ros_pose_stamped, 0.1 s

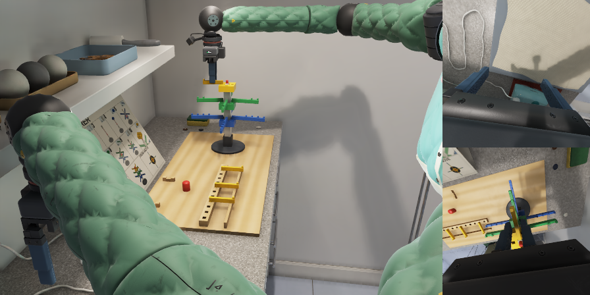R 723 -654 284, 0 0 -100, -4 -100 0, 20. L 808 302 244, 0 0 -100, 0 100 0, 110. Base. Camera 488 787 642, 13 -91 -40, -99 -14 -2
right_pose: {position: {x: 0.7229, y: -0.6543, z: 0.2839}, orientation: {x: 1.000, y: -0.018, z: 0.001, w: 0.001}}
right_gripper: {position: 0.0196}
left_pose: {position: {x: 0.8079, y: 0.3023, z: 0.2443}, orientation: {x: 0.000, y: -1.000, z: -0.001, w: 0.001}}
left_gripper: {position: 0.1100}
base: {forward: 0.0000, left: 0.0000, turn_left: 0.000}

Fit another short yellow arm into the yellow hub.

right_pose: {position: {x: 0.7210, y: -0.6440, z: 0.3015}, orientation: {x: 1.000, y: -0.018, z: 0.004, w: 0.000}}
left_pose: {position: {x: 0.8076, y: 0.3023, z: 0.2445}, orientation: {x: 0.000, y: -1.000, z: 0.000, w: 0.001}}
base: {forward: -0.0001, left: 0.0000, turn_left: 0.000}
